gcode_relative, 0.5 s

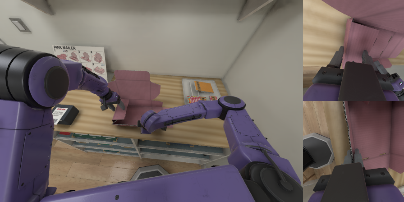R 392 5 859, 33 21 -92, 94 -15 30, 11. L 517 148 903, -4 -24 -97, -15 -96 25, 59. Base. Head -8 52. Camera 124 -11 1448, 61 -8 -79, -14 -99 0

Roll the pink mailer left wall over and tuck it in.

T1 G91 G1 X2.7 Y0.1 Z0.3 A0.4 B4.2 C0.3 S0.0
